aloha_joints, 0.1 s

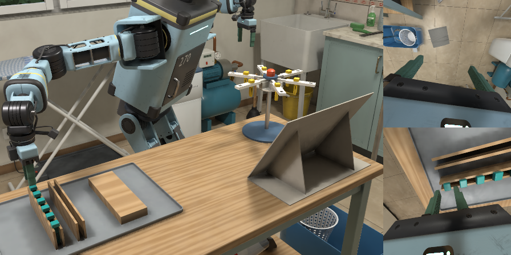R joints 116 136 -104 76 -92 79 -119, -43 -782 103, 0 -1 -100, 86 -51 0, 32. L joints 112 129 -81 132 -84 99 -126, 162 539 238, 0 0 -100, -77 64 0, 110. Torso joints 459. Base. Camera 856 -1549 770, -39 82 -42, 90 43 0
[1.954, 2.255, -1.408, 2.313, -1.459, 1.725, -2.205, 1.00, 2.029, 2.369, -1.812, 1.321, -1.614, 1.384, -2.069, 0.29, 0.459, 0.000, 0.000, 0.000]

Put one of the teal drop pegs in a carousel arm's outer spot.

[1.954, 2.255, -1.408, 2.313, -1.459, 1.725, -2.204, 1.00, 2.035, 2.365, -1.824, 1.319, -1.616, 1.376, -2.066, 0.29, 0.459, 0.000, 0.000, 0.000]
